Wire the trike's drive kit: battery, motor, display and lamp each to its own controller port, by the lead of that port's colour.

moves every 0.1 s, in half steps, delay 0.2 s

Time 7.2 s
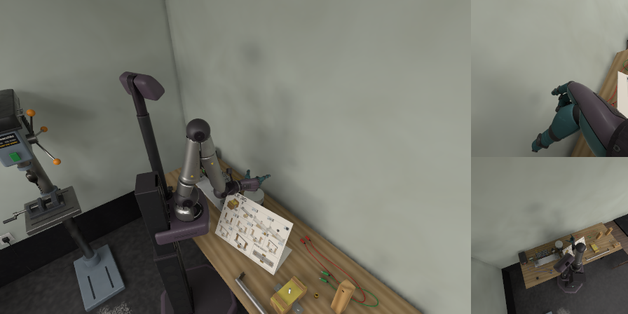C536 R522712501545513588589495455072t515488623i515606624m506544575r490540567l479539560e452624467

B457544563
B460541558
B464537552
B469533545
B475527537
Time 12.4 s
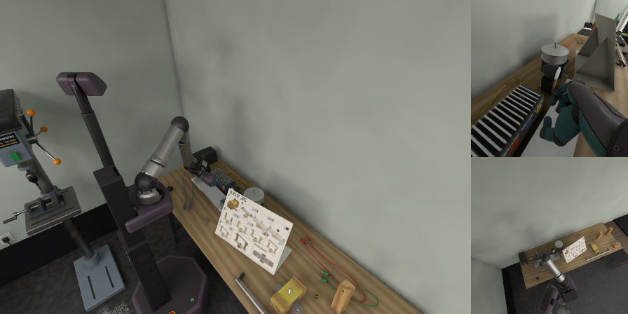C536 R456788574534588534573498432014t517527606i517567608m506544574r490540566l479539560e416660548

R523566516475522532500
R516564513479518530500
R511556505485512521500
R504546502491508513500
R496534496
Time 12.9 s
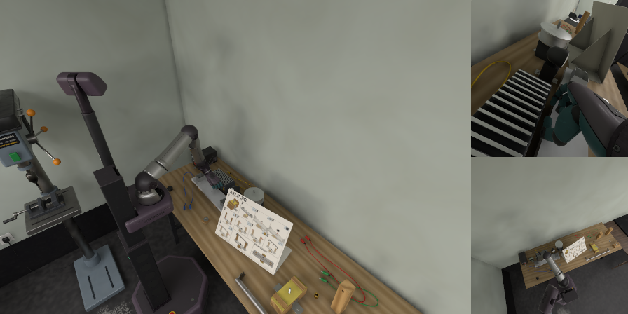C536 R460802577518598513561500421014t517527606i517567608m506544574r490540566l479539560e427674549

R489522490499504502500
R481512484
R475506479500502500500
R468504475500502500500
R466502474500502500500
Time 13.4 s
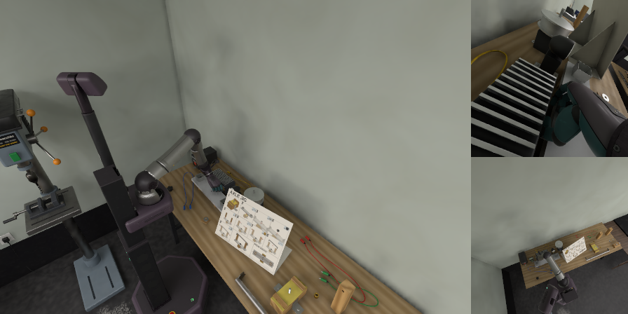C536 R459808577514598510558500418014t519527606i517567608m506544574r490540566l479539560e430681550

R466502474500504500500t498500500
R468502475
R471502477t497500500
R476502481500502500500
hold
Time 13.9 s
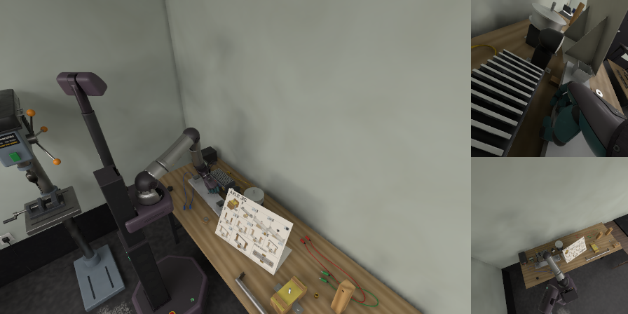C536 R453808572514599509556500417014t518527606i517567608m506544574r490540566l479539560e429679550

Rt498501500
R495500493
hold
Ri500500499
hold
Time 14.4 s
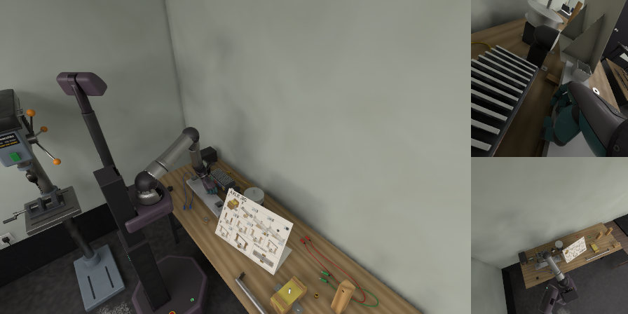C536 R451808571514599509556500417014t517527606i517567608m506544574r490540566l479539560e428678550

hold
R501492498
R504478502
R505454503502500496500t500501500i500500501
R506432501505502494500
R502422492511504492500t501500500
R498426481518508491500t501499500
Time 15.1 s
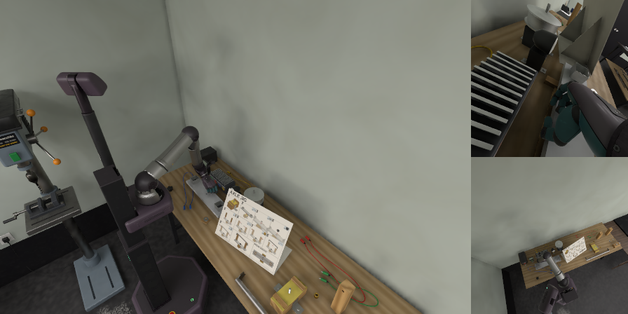C536 R451804571515598509556500417013t516527606i517567608m506544574r490540566l479539560e428676549

R497448470527514491500
R497470461534520495500
R496486453538524496500
R496492451539526497500
R494496450539528497500
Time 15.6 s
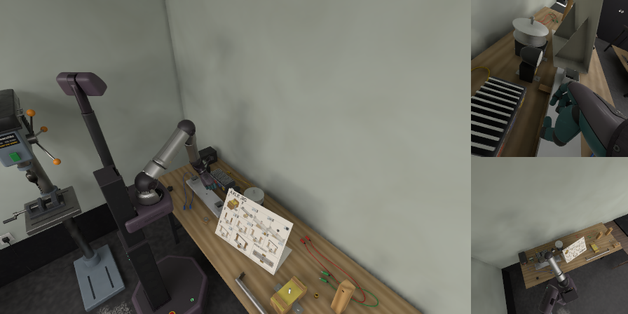C536 R451793567522595523549510413014t517527606i517567608m506544574r490540566l479539560e426663543

R491498451538530496500
R490498453537532494500
R488498456534534495500e482480496
R485498459531536496500
R481500462529538496500
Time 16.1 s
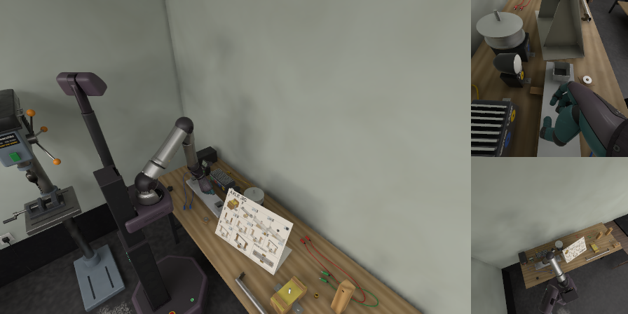C536 R451792559532585542531533411014t517527606i517567608m506544574r490540566l479539560e425656537

R479500467526538497500
R477500470523540498500
R472500475521540499500
R469500478518542500500
R464500482515542501500
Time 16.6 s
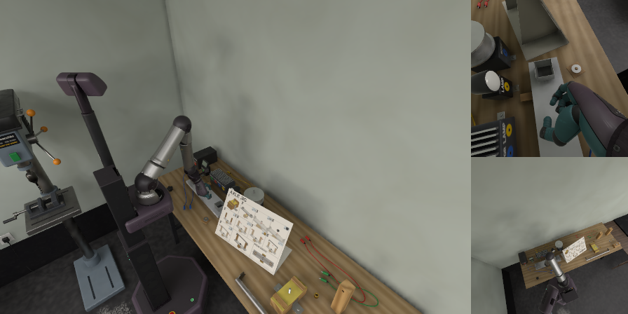C536 R447791552546575548508549414014t517527606i517567608m506544574r490540566l479539560e422654537

R461500485513544502500
R458502490510544503500
R454502493508544506500
R450502497507544508500
R449502499506546510500
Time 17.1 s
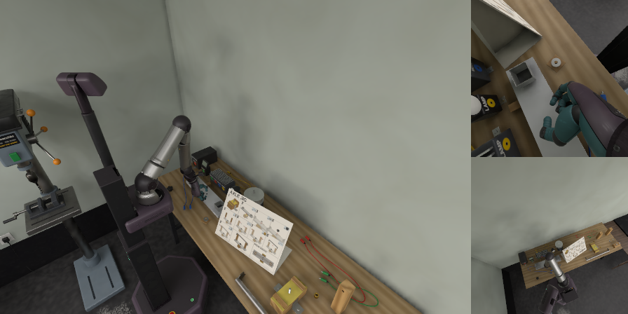C536 R440791549558571539482558420014t517527606i517567608m506544574r490540566l479539560e422654538

R447502503506546514500
R445502506505546516500
R447502507504546518500
R449502508503544517500
R453502508502544519500
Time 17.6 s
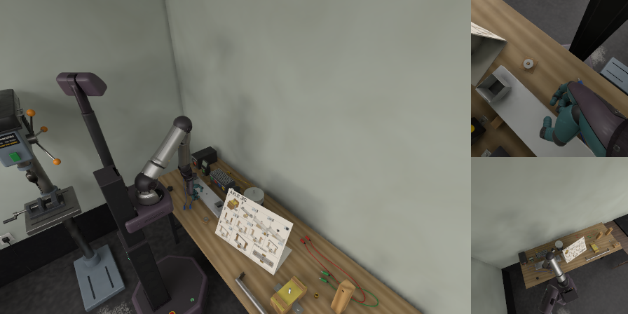C536 R430792549562575522454558433014t517527606i517567608m506544574r490540566l479539560e423654537

R456500507501542521500
R462502505499542524500
R464502504496540525500
R469502504496538527500
R473500504495536529500
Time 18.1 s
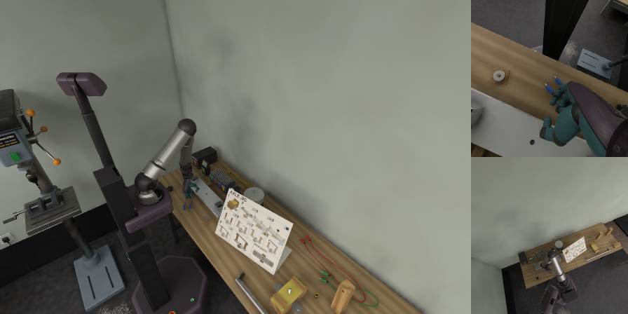C536 R420793550555584504428550451014t517527606i517567608m506544574r490540566l479539560e429657534

R479500505496536531500
R483500503495534533500
R487502503495534538500
R490504502496532540500e578572429
R493510501496528540500e585592420
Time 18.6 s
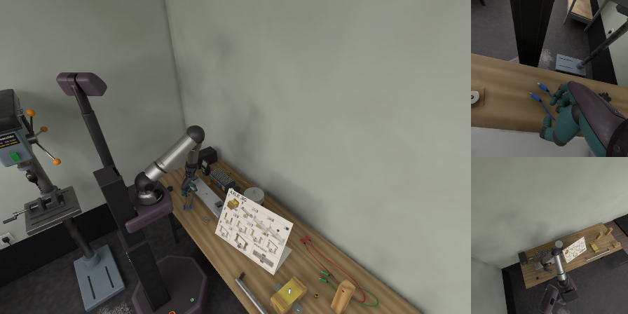C536 R415794551535593489410531471014t517527606i517567608m506544574r490540566l479539560e440663526

R496520498498520539500e579602419
R499532493499510533500e561602441
R500540491501502525500
R502532492501498516500
hold
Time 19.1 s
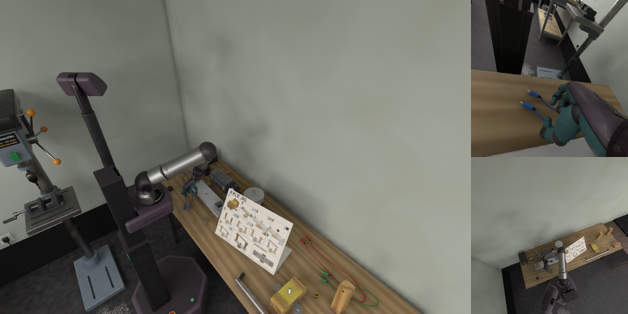C536 R413797551509598483401507485014t517527606i517567608m506544574r490540566l479539560e456680512

hold
hold
hold
R496510496
R493520492498498499500
R487538485
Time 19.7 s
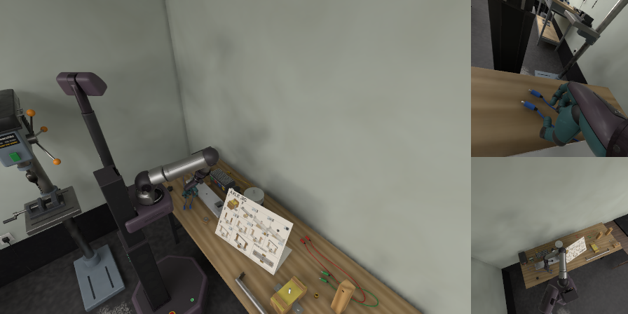C536 R413801550502599483401500484014t517527606i517567608m506544574r490540566l479539560e458688509

R483550480
R487550482501498498500
R491540487
R496524494
hold
